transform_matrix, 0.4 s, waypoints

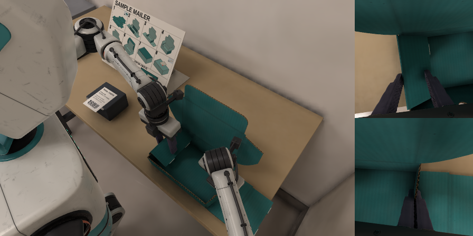R 472 -196 18, 29 3 -96, 10 -99 0, 2. L 396 10 71, 11 -4 -99, 20 -98 6, 49. Base. Camera 144 -365 790, 39 49 -78, 78 -62 0
right matrix: 0.951 0.102 0.292 0.472 0.097 -0.995 0.032 -0.196 0.294 -0.002 -0.956 0.018; gripper: 0.002
left matrix: 0.973 0.200 0.113 0.396 0.206 -0.978 -0.041 0.010 0.103 0.064 -0.993 0.071; gripper: 0.049
base: 0.000 0.000 0.000

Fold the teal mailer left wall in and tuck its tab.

right matrix: 0.951 0.105 0.291 0.471 0.099 -0.994 0.035 -0.195 0.294 -0.005 -0.956 0.010; gripper: 0.000
left matrix: 0.974 0.185 0.133 0.397 0.207 -0.962 -0.179 0.013 0.095 0.202 -0.975 0.073; gripper: 0.052
